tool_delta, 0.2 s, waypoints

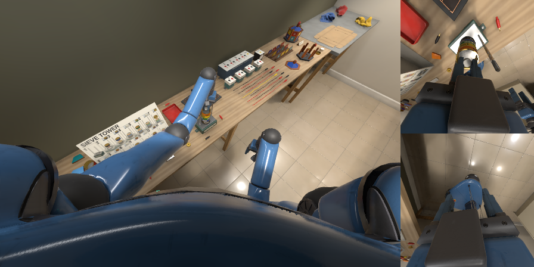R 309 741 270, 0 100 0, 88 0 -47, 69. L 37 640 538, 0 100 0, 98 0 -22, 19. Base. Camera 840, 0 88 48, 100 0 0

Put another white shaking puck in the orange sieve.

R500500500500499501500 L500500506500500499481 B501500500
